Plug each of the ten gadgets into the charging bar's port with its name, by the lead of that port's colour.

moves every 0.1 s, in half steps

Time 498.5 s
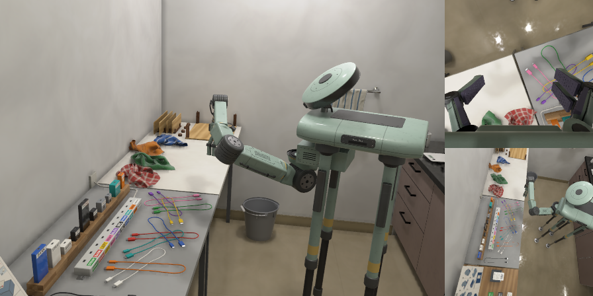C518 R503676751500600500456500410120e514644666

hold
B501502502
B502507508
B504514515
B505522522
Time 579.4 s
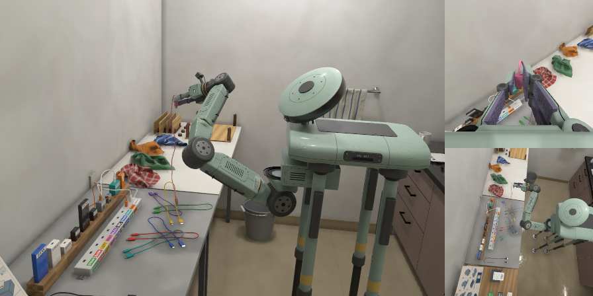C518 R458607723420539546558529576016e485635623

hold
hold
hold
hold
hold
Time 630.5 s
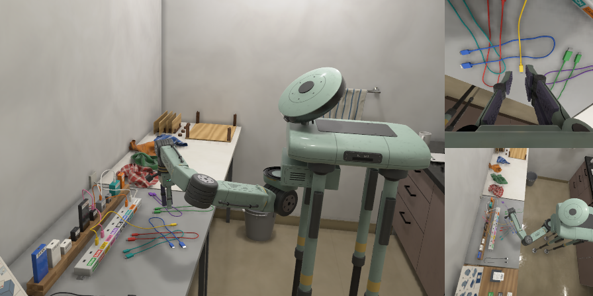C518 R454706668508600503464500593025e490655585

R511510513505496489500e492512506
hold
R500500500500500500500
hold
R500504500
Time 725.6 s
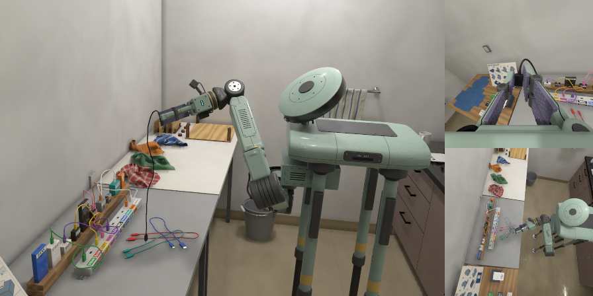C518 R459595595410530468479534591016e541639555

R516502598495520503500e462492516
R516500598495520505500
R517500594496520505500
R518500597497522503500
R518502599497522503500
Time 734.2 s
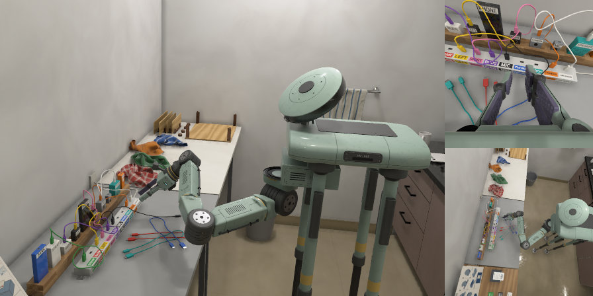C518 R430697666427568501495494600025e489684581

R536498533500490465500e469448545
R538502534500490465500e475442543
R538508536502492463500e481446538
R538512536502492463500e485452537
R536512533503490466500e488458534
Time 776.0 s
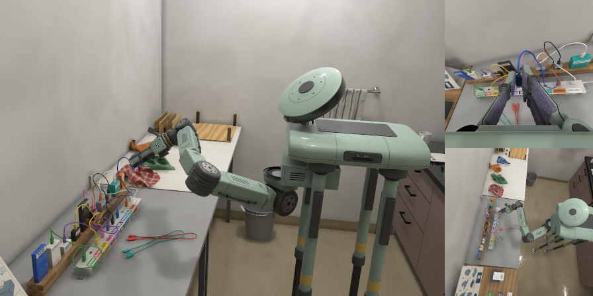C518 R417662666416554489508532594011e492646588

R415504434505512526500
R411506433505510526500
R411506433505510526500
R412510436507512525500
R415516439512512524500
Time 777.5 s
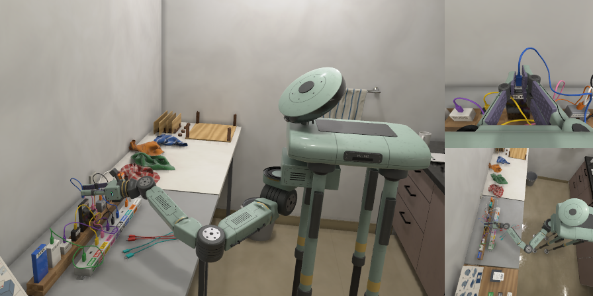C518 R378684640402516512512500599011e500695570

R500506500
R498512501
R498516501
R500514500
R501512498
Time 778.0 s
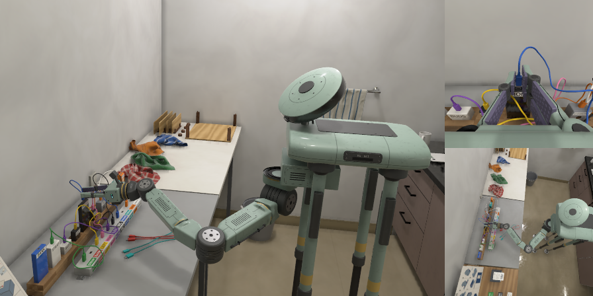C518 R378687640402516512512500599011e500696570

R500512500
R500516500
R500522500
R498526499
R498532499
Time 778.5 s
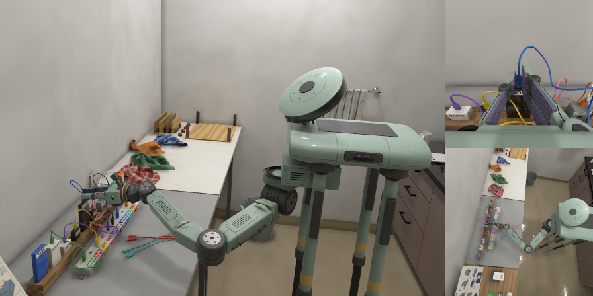C518 R378688640402514512513500599011e501699570

R498536501
R498540501
hold
R496534501
hold
hold
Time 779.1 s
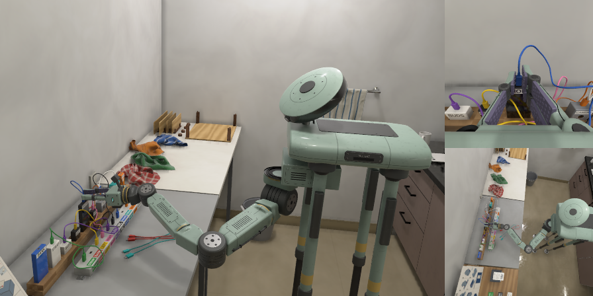C518 R378689640401512512513500599011e501701570

R496516501
R498502501499500489514
R498498501
hold
hold
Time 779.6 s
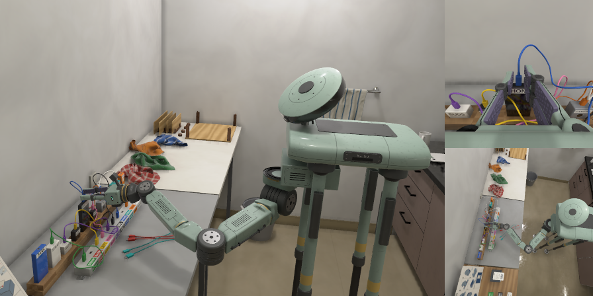C518 R378689640402516512513500599024e500697570

hold
hold
hold
hold
R535494495500500500495
R570486495499498496500
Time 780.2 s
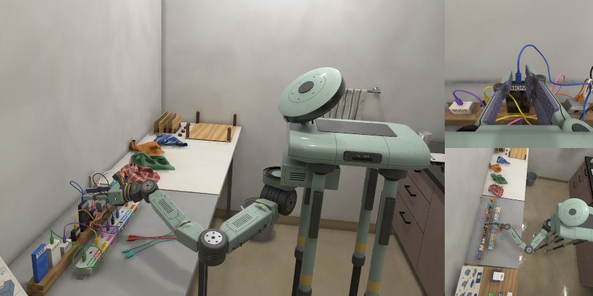C518 R383688639402517512512500599023e502697568

R587476500500494485500
R593472508499490475500
R585478516497488468500
R578484520496486462500
R571492520498486462500
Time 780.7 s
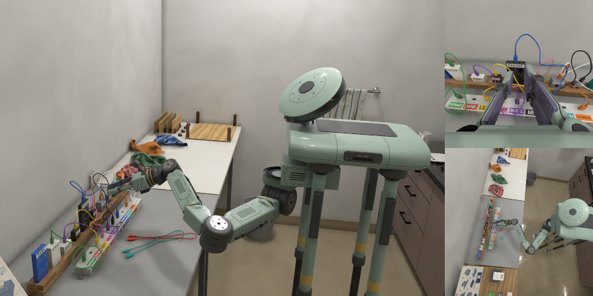C518 R403682642408538503504500600021e504683564

R569502520500484463500
R565514519500484463500
R563522520503484461500
R562528517503484461500
R562532517505484462500e475478530
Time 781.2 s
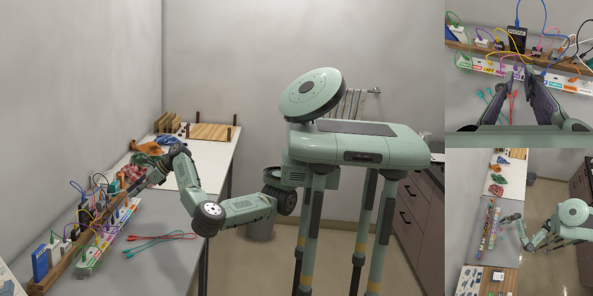C518 R423687647428569492488500599021e497673571

R562534517504484464500e485460523
R562534517506482462500e495442517
R560534515506482462500e502434515
R560534515508484463500e504442514
R560534515510484465500e497478512
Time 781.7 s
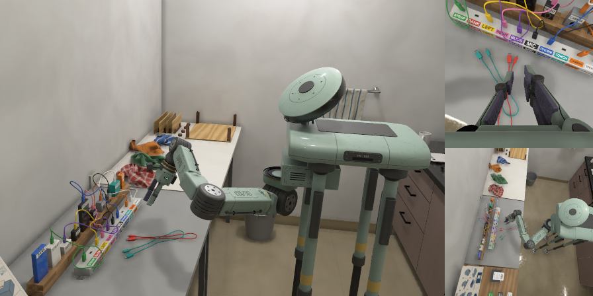C518 R437695651454588488475500597021e496659575

R558534514510484465500e498486508
R558536516512484464500e501484504
R560534515514484465500
R561530513514484466500
R559530512513484468500e498526493
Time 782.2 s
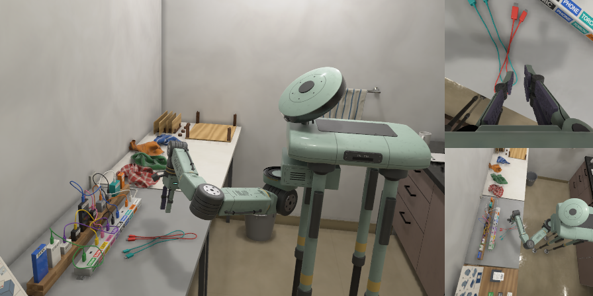C518 R455705655488599495459500591021e496660576

R549524512511486474500
R539520509510488480500
R521510506505492489500
hold
R500500500501500498500
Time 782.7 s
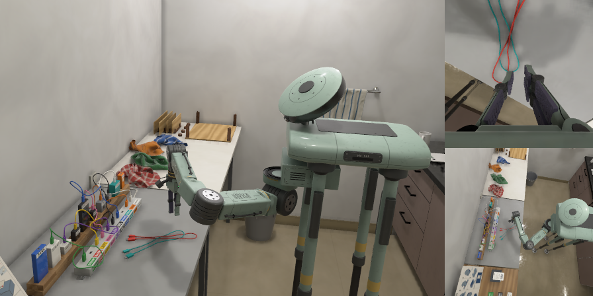C518 R462708657500600500452500588021e496664575

hold
R500506500
R500530500500498500500
R500558500500494500500
R501576498500494500500e503532488
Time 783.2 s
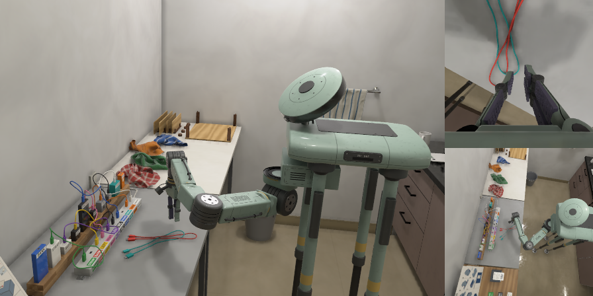C518 R462717657501600500450501586021e495668574

R501578498502494501500
R501562498
R500544500
R500524500
hold
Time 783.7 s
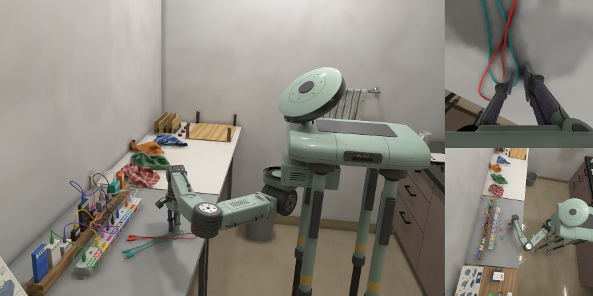C518 R462730657501600501448500585021e496675573

R500502500
R500502500498500499490
R500502500498500499490
R500502500500500500490
R501502498500500500485
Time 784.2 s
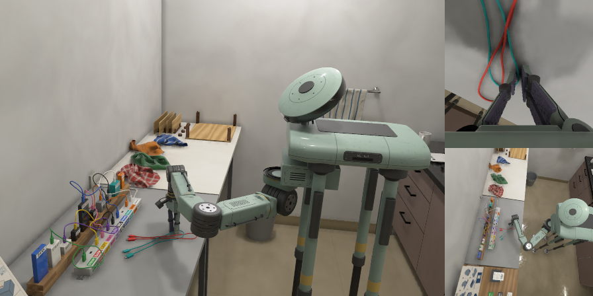C518 R462730657500600500448500585010e495675573

hold
R500500500
hold
hold
hold
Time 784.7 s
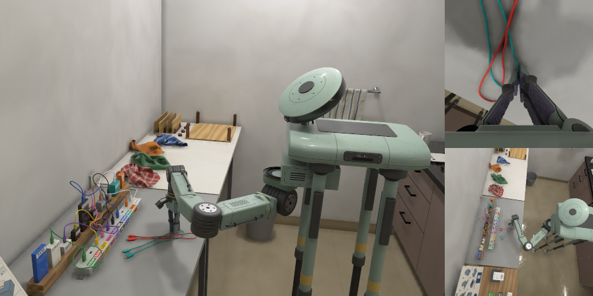C518 R462730657500600500448500585002e496675573

R500464500
R500428500502500501500e504462501
R500404500504498501500e506452502
R501392498506498502500e511452497
R501390498510498503500e513456497
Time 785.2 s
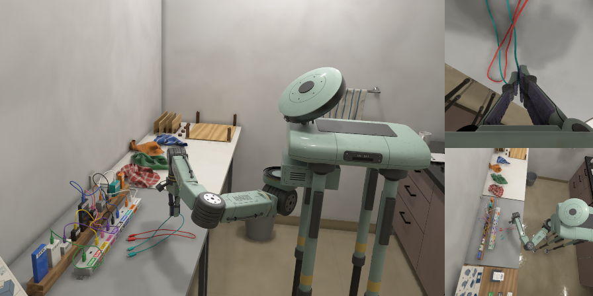C518 R462708656499600504447496585002e497666573

R502388499512496503500e516460494
R501386498513494506500e519460493
R501390498515496506500e519466493
R501390498517496507500e519468493
R501392496517496507500e518468495
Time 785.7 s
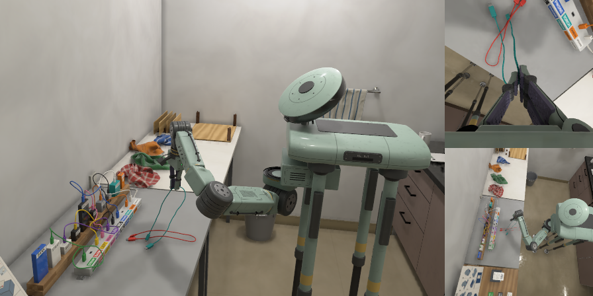C518 R463681656493599516445483582002e502656571

R501388496516496509500e517466499
R501388498516496509500e514466502
R501390498516496509500e513466504
R501386498518496509500e513464506
R501388498518496509500e512464510
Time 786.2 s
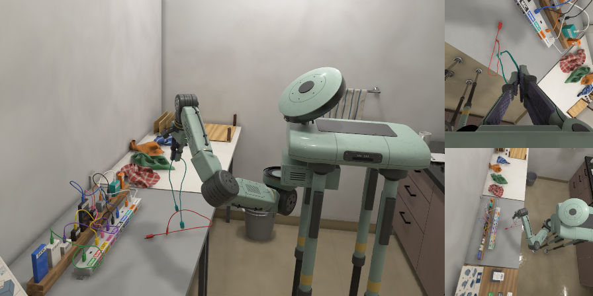C518 R463647655483593532444464575002e506646572

R501394498516496509500e511464512
R501410498514496508500e509470511
R500430500510498507500e508476508
R500462500
R500490500502500501500
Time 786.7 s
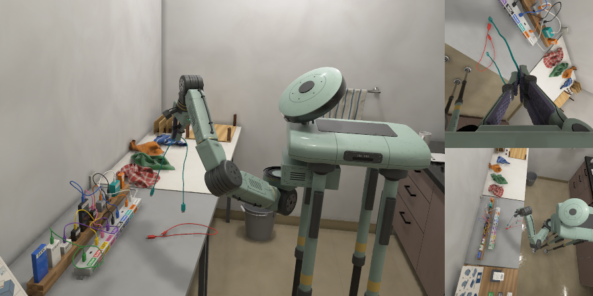C518 R464629655478589540445455570002e508638574

hold
hold
hold
hold
hold
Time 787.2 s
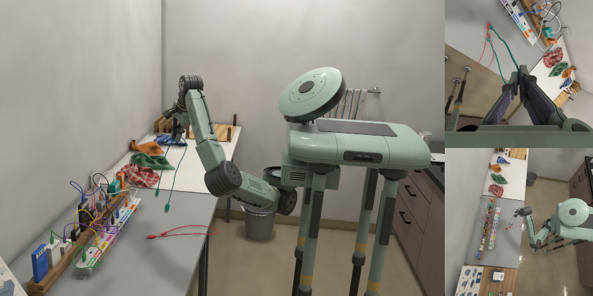C518 R463629655478589541445454570002e508639574

hold
hold
hold
hold
hold
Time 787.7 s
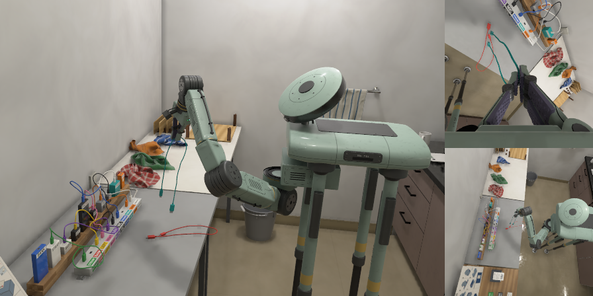C518 R463629655478589541445454570002e508639574

hold
hold
hold
hold
hold
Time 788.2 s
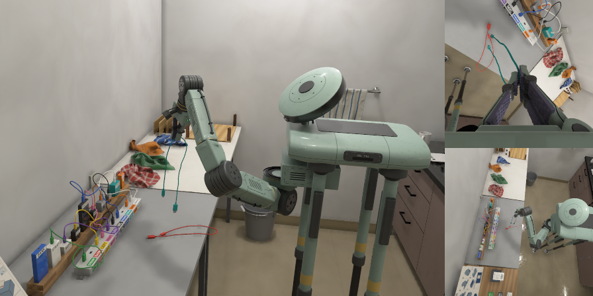C518 R463629655478589541445454570002e508639574

hold
hold
hold
hold
hold
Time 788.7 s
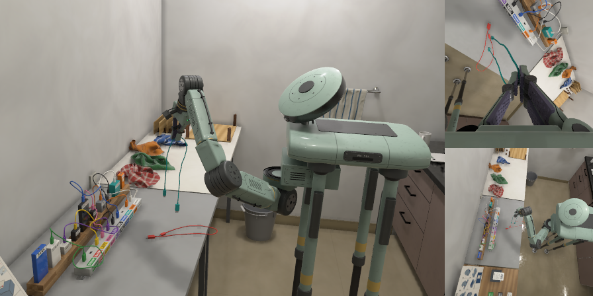C518 R463629655478589541445454570002e508639574

hold
hold
hold
hold
hold
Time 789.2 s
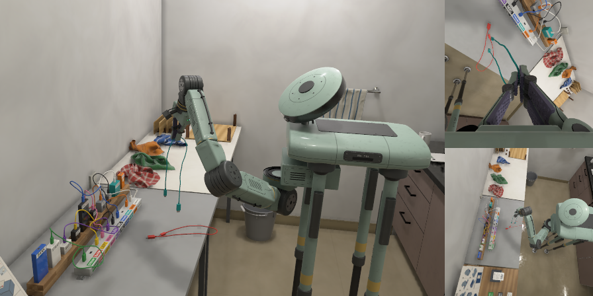C518 R463629655478589541445454570002e508639574

hold
hold
hold
hold
hold
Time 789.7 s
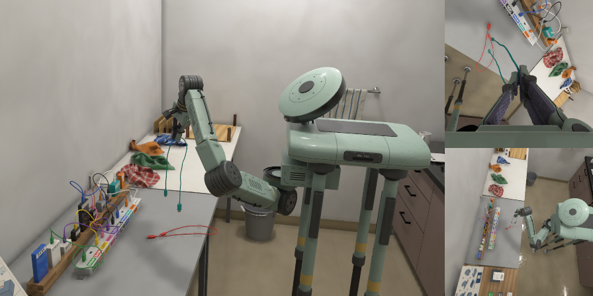C518 R463629655478589541445454570002e508639574

hold
hold
hold
hold
R508504529501488496500
R519508559502476492500
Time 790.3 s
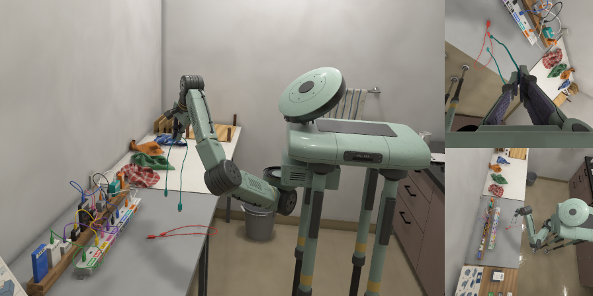C518 R465629659477589540440455566002e508638575

R527510582503468490500
R529510587505464489500e485472539
R523512567507464490500e486480534
R511514541507466490500e486496521
R508514529510464488500e482502518
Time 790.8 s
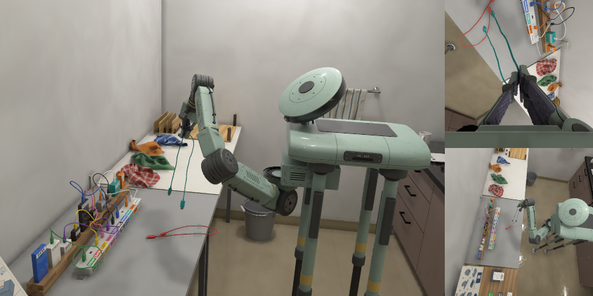C518 R470633676474590536418460540002e505632583

R510516532507464490500e478506521
R511520536507464490500e478504525
R508524538505462491500e475504528
R505530535505462491500e477504529
R502536530503462490500e485498525
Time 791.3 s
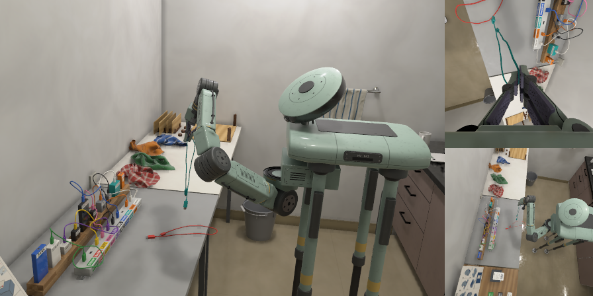C518 R472640686470590531406467507002e499633590

R499542525501462490500e480504526
R500546521498462491500e480506526
R499552516496464491500
R497554510497462489500e486504521
R481552503497462489500e476520520
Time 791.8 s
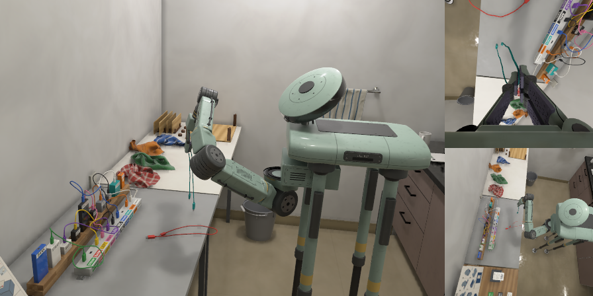C518 R471653690470594518407475474002e495633597

R463554500497464489500
R452554499499464489500
R451552497499462489500
R447552495499462489500
R445554495499462489500
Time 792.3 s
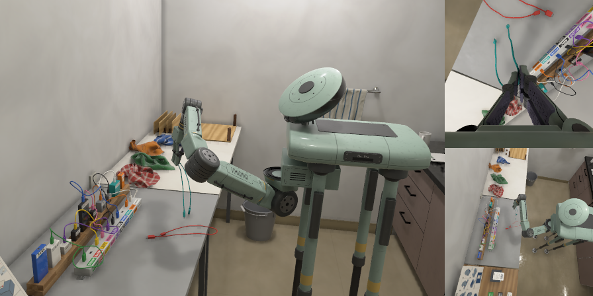C518 R458668689477597507419484443002e490637601

R447554495499462489500e487510515
R448554494499462489500e487510515
R448556494500464492500e484518514
R447562495502464492500e482524514
R449566496503462490500e482528514
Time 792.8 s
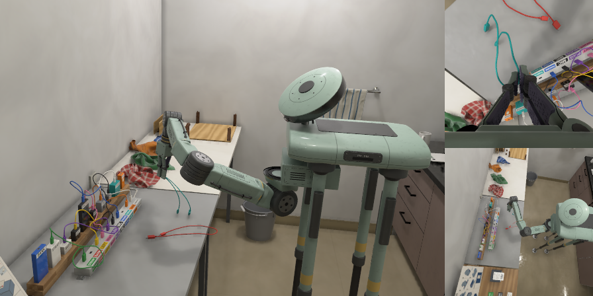C518 R444684688485599500443492418002e485642605

R452566495503464490500e481530515
R452572493503464490500
R454576495502462492500
R455582496502462492500
R457586496504464493500e482542512
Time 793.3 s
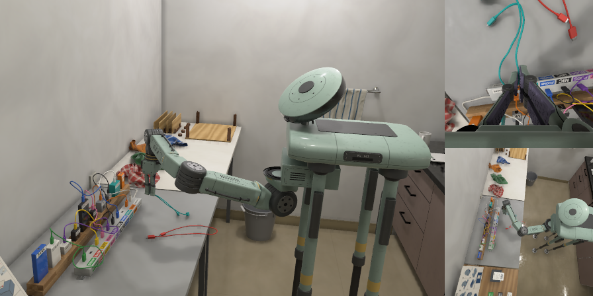C518 R431704686495600499474497403002e480653609

R462594495504466493500e485542508
R468596495504470495500
R482586497503478497500
R494566498501488498500
R500536500
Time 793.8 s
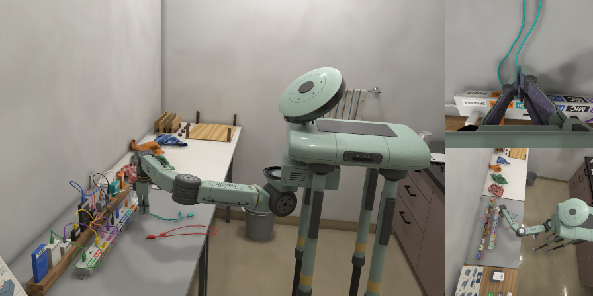C518 R425725686500600500495500400002e476665611

hold
hold
hold
hold
R500500500500498500524
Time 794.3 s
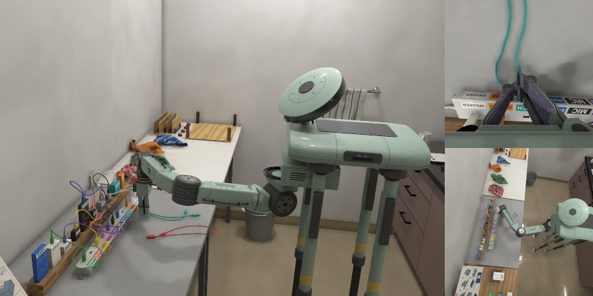C518 R425727686500600500495500400002e476666611

hold
R500500500500500500500
hold
hold
hold
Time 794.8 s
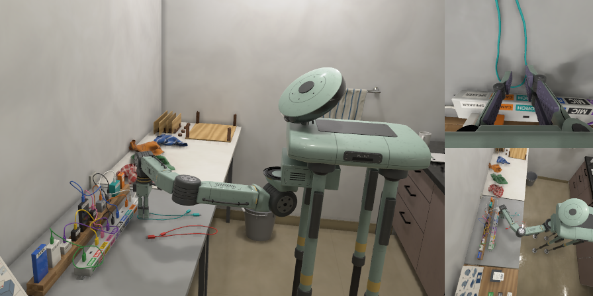C518 R425727686500600500495500400026e476666611

R500496500
R500474500e504482499
R500446500e505468504
R500424500e507462506
R500416500e509460507
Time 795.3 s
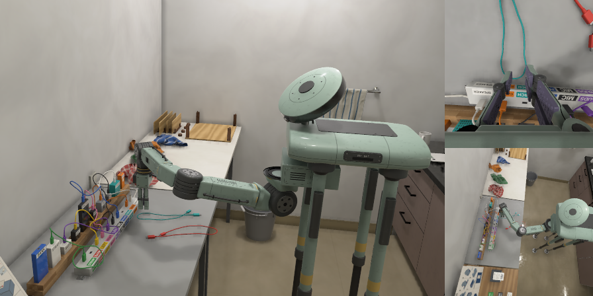C518 R426714686500600500495500400026e477660611

R500444500
R500478500
hold
hold
R514500502502512501504
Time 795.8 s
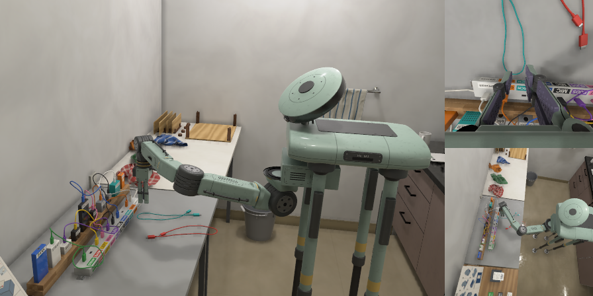C518 R425709686500600500495500400026e478656612

R527500506502524501500
R538500506502534501500
R542498508504538501500
R544500506504538499500e506502479
R543500508502538499500e504502485
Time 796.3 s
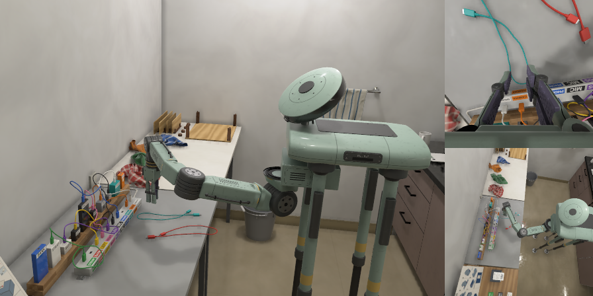C518 R435709687499600503466502406030e479657607

R543498508502540499500e504504485
R542498506502538499500e505504483
R544498506502538499500
R543498508503538497500
R543500508503540497500
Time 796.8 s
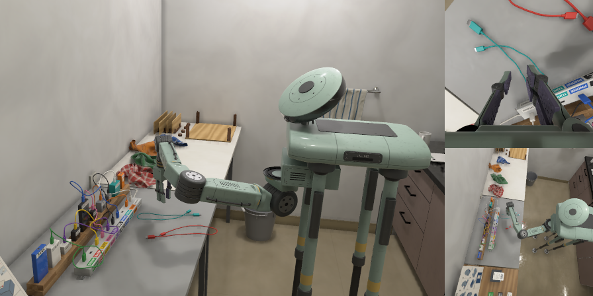C518 R448708689502600506432505427030e480659603

R543500508503540497500
R543500508503538497500e502504492
R542498508502538499500
R543498508502538499500
R543498508503538497500
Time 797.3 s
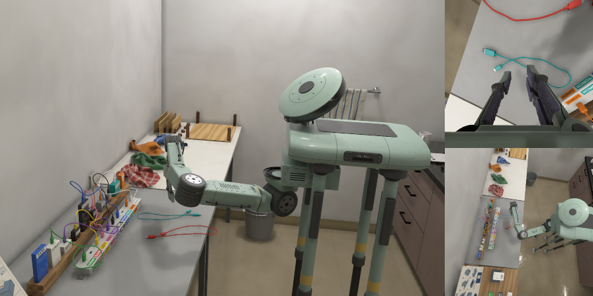C518 R459708691505600507412508453030e480661601

R542498508503538497500
R543500508501540496500
R543500508501538496500e496506507
R543498510501538496500e496504507
R543498508501538496500e495506511
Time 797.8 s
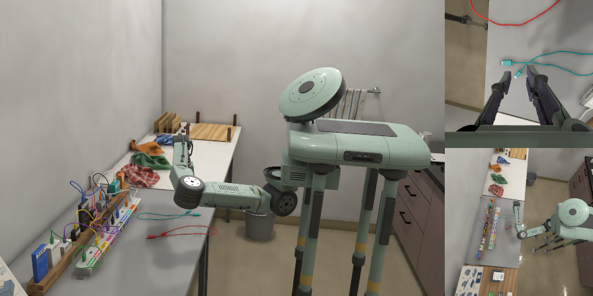C518 R472708694511599505401511491030e479664602

R542500508501538496500e494508513
R535500508501532496500
R526500505502530499500
R514500502506558500500
R504500501512590501500e499502504
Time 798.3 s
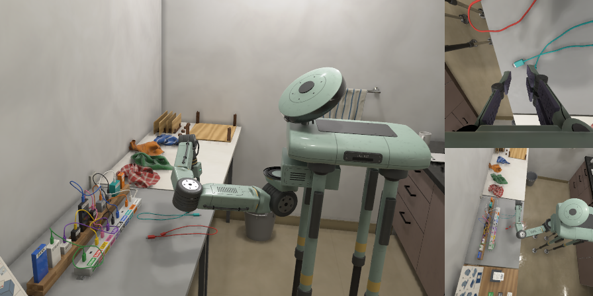C518 R479708695514599504407512536030e478667605

R499500502514606502500e499498502
R500498500513608504500e502486501
R500500500515608504500e500500500
R501500498514602502500e499504502
R500500500510566501500
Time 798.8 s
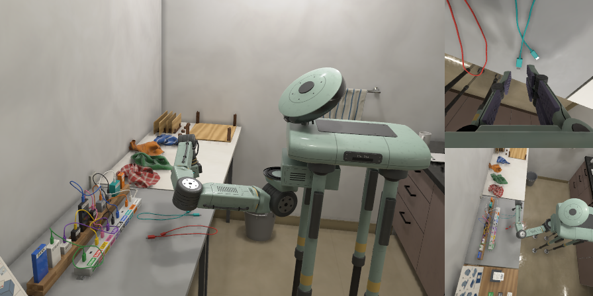C518 R479708695514599503476501597030e478667605

hold
hold
hold
R498530499500502500500e499510496
R496562501e498526493
